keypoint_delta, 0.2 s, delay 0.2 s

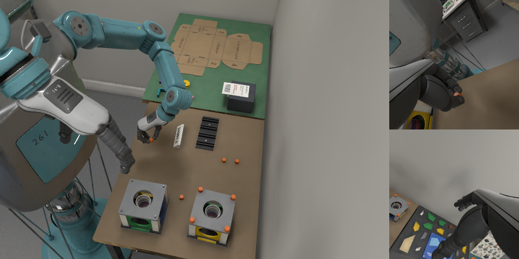R -146 405 298, 0 100 0, 92 0 -38, 96, tips 15 -12 123, 21 106 124, 4 106 125. L -134 893 714, 1 100 1, 98 -1 21, 7, tips 15 -34 124, 21 -55 125, 4 -57 126. Base. Camera 997, 2 76 65, 100 -3 0

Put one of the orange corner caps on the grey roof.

R500500500 L474473391492501497506501500t501490497i499507497m500504498
